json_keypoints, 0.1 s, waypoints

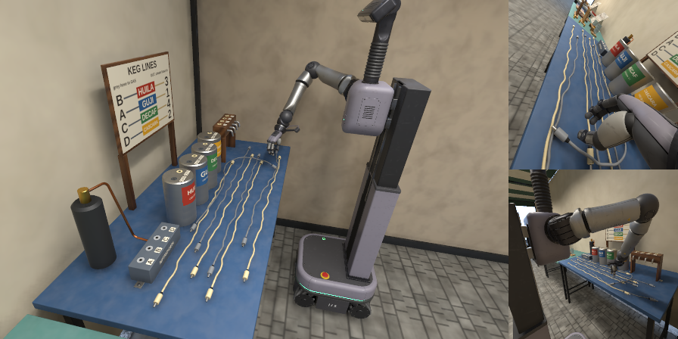R 430 -79 96, -6 8 -100, 57 82 3, 19, tips 13 24 105, 20 56 106, 6 55 105, -8 34 56. Base. Camera 310 1262 726, 14 -86 -48, -98 -19 5
{"arm": {"points": [437.1, -88.8, 215.4, 419.0, -95.3, 95.3, 441.5, -63.2, 96.6], "thumb": [13.1, 23.6, 104.6], "index": [20.0, 55.5, 105.6], "middle": [5.6, 55.3, 105.3], "ring": [-8.5, 33.8, 55.6]}, "base": [0.0, 0.0, 0.000]}

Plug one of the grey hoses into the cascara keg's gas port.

{"arm": {"points": [436.7, -88.8, 192.0, 419.2, -95.1, 71.8, 441.7, -63.1, 73.3], "thumb": [13.1, 23.4, 104.6], "ring": [-8.5, 33.7, 55.1]}, "base": [-0.1, 0.0, 0.000]}
